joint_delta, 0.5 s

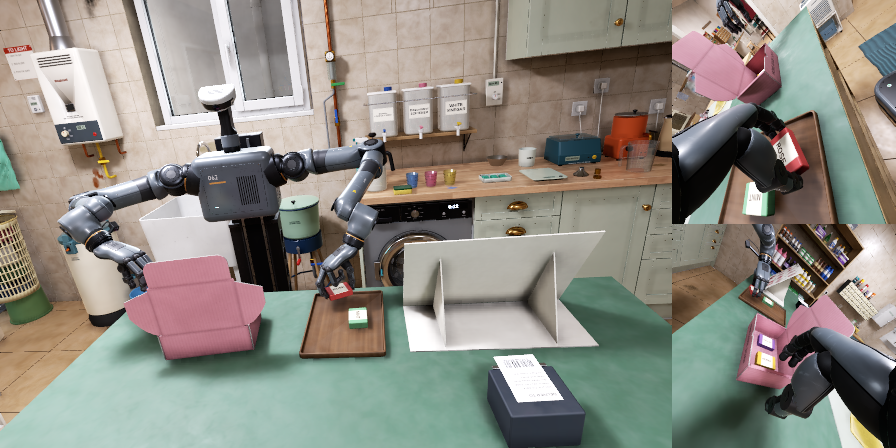R joints 37 77 -28 115 109 -58 -33, 542 -191 170, 7 15 -99, 34 92 17, 60, tips 17 8 123, 27 85 125, 6 85 125, -16 85 121. L joints 24 96 -37 115 118 -45 -63, 494 334 52, 14 5 -99, -28 96 0, 65, tips 16 -8 124, 27 -89 125, 6 -89 124, -13 -42 57. Torso joints 659. Base. Camera 1460 336 614, -94 1 -35, 5 99 -10

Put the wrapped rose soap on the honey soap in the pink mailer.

R499501501501501500499501t500500500i500500500m500501500r500500500 L513542535515545471511486t501480498i499511500m500511499r500500500 B500500500
